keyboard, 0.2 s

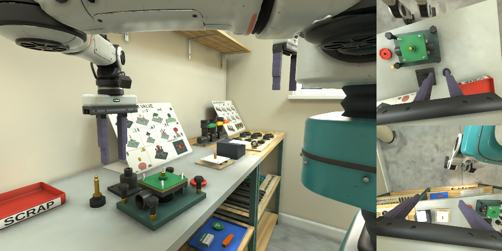R 345 -37 745, 0 100 0, -73 0 -68, 128. L -200 158 536, -1 100 0, -64 0 -77, 38. Base. Camera 1113, 0 13 99, 100 0 0

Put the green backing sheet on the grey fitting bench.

L> d44 r3 w1 x2
